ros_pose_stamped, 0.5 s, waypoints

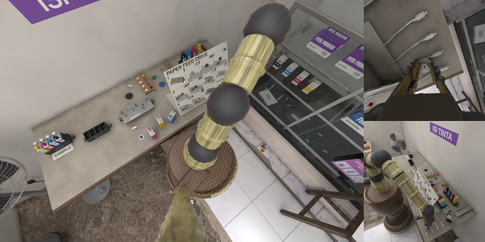R 178 -624 877, 0 0 -100, -59 -81 0, 30. Base. Camera 0 119 1651, 28 -27 -92, -73 -69 -2
pose: {position: {x: 0.1783, y: -0.6240, z: 0.8766}, orientation: {x: 0.950, y: -0.311, z: -0.001, w: 0.001}}
gripper: {position: 0.0301}
base: {forward: 0.0000, left: 0.0000, turn_left: 0.000}

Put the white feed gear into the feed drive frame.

pose: {position: {x: 0.1780, y: -0.6235, z: 0.8755}, orientation: {x: 0.950, y: -0.313, z: -0.001, w: 0.003}}
gripper: {position: 0.0001}
base: {forward: -0.0003, left: 0.0002, turn_left: 0.001}
